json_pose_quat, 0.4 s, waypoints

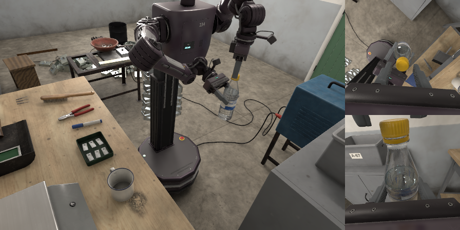R 480 -58 206, 93 12 -35, 13 -99 0, 61. L 472 -60 329, 0 0 -100, 56 -83 0, 48. Camera 951 -723 718, -62 47 -63, 57 82 6
{"right": {"position": [0.480, -0.058, 0.206], "rotation": [0.036, -0.819, -0.053, -0.571], "gripper": 0.061}, "left": {"position": [0.472, -0.060, 0.329], "rotation": [0.000, 0.955, 0.295, -0.001], "gripper": 0.048}}

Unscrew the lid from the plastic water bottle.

{"right": {"position": [0.480, -0.058, 0.207], "rotation": [0.036, -0.818, -0.053, -0.571], "gripper": 0.060}, "left": {"position": [0.471, -0.059, 0.320], "rotation": [0.000, 0.955, 0.295, 0.000]}}
